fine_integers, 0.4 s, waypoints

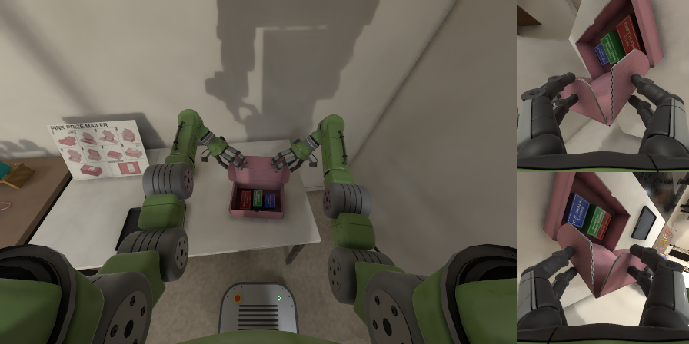R 593 -101 211, -17 66 -73, -39 64 67, 79, tips 18 -48 146, 18 47 147, -18 48 146, -18 -50 147. L 606 97 211, -25 -64 -73, 46 58 -67, 80, tips 19 48 147, 18 -48 147, -18 -47 146, -18 50 146. Base. Head 0 52. Camera 116 0 800, 61 0 -79, 0 -100 0
59310,-10123,21107,6767,-28303,-11473,7911,1818,-4810,14644,1842,4701,14672,-1842,4769,14645,-1842,-4980,14651,60622,9747,21055,-8330,-27433,11322,7951,1877,4772,14666,1842,-4779,14656,-1842,-4724,14621,-1842,4999,14633,0,0,0,-2,9081

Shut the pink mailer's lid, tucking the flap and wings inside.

57926,-8157,21142,7403,-28666,-10618,7896,1805,-4795,14645,1842,4722,14672,-1842,4708,14650,-1842,-4579,14651,58957,7804,21075,-8948,-27829,10457,7802,1910,4711,14664,1842,-4726,14659,-1842,-4738,14691,-1842,4745,14662,1,18,2,55,9079
